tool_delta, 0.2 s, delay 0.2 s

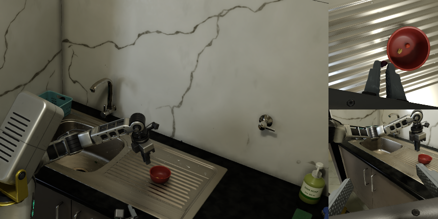R -64 940 1001, -26 22 94, 91 -26 32, 110. L 36 1092 1514, 25 96 14, 54 -1 -84, 11. Camera 2021, 5 48 87, 99 -10 0

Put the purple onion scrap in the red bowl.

R500500500500500500500 L534538531500506502497
